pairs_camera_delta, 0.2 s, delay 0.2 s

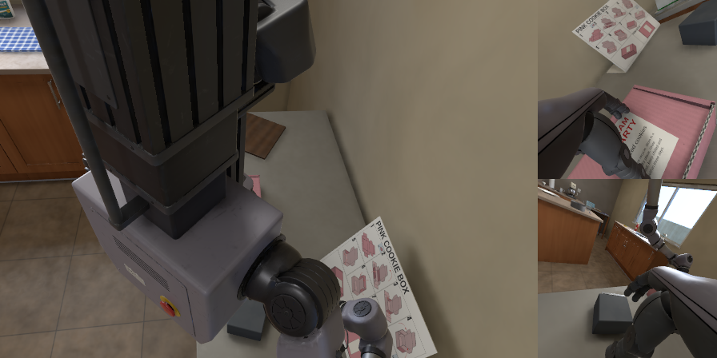R 70 383 1034, -36 63 69, -74 -65 20, 78, tips 15 0 124, 25 93 125, 5 93 125, -11 40 66, -27 37 59. L -106 86 1442, -7 65 76, -92 -34 20, 96, tips 15 9 124, 26 -103 125, 5 -103 125, -11 -40 66, -27 -38 60. Base. Camera 1252, 8 -64 -76

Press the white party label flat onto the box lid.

R: position x=+0 y=+0 z=+0 grip=-1 thumb thumb_x=+0 thumb_y=+0 thumb_z=+0 index index_x=+0 index_y=-1 index_z=+0 middle middle_x=+0 middle_y=-1 middle_z=+0 ring ring_x=+0 ring_y=+0 ring_z=+0 little little_x=+0 little_y=+0 little_z=-1 | L: position x=-4 y=-10 z=-32 rotation rx=-0.5 ry=-0.1 rz=+0.6 thumb thumb_x=+0 thumb_y=+3 thumb_z=-1 index index_x=+0 index_y=-3 index_z=-1 middle middle_x=+0 middle_y=-4 middle_z=+0 ring ring_x=+0 ring_y=+0 ring_z=+0 little little_x=+0 little_y=+0 little_z=-1 | base forward=+0 left=+0 turn_left=+0.0
